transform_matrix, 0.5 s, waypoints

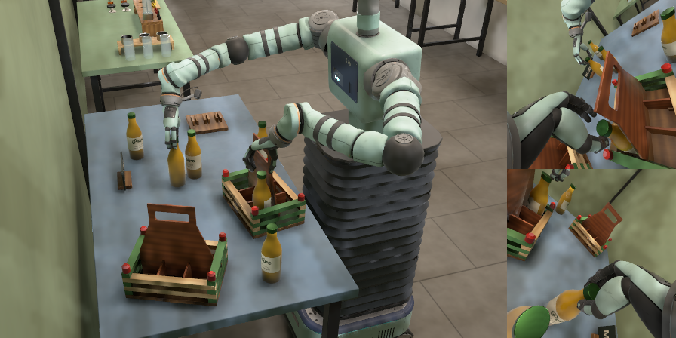R 612 -71 159, -1 0 -100, 40 92 0, 17, tips 13 24 104, 18 54 105, 3 53 105. L 416 200 197, 2 0 -100, -80 60 -1, 36, tips 12 -15 104, 18 -64 105, 3 -64 105. Base. Camera 802 1418 1019, -24 -81 -54, -96 29 -1
right matrix: -0.918 0.395 -0.007 0.612 0.395 0.919 0.001 -0.071 0.007 -0.002 -1.000 0.159; gripper: 0.017; thumb: 0.013 0.024 0.104; index: 0.018 0.054 0.105; middle: 0.003 0.053 0.105
left matrix: -0.599 -0.801 0.015 0.416 -0.801 0.599 0.002 0.200 -0.010 -0.011 -1.000 0.197; gripper: 0.036; thumb: 0.012 -0.015 0.104; index: 0.018 -0.064 0.105; middle: 0.003 -0.064 0.105
base: 0.000 0.000 0.000

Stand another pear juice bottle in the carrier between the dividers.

right matrix: -0.932 0.362 -0.006 0.590 0.362 0.932 0.009 -0.021 0.009 0.006 -1.000 0.200; gripper: 0.002; thumb: 0.014 0.037 0.100; index: 0.017 0.045 0.102; middle: 0.004 0.050 0.104
left matrix: -0.726 -0.687 0.014 0.427 -0.687 0.726 0.000 0.253 -0.010 -0.010 -1.000 0.241; gripper: 0.054; thumb: 0.012 -0.006 0.104; index: 0.018 -0.073 0.105; middle: 0.003 -0.073 0.105
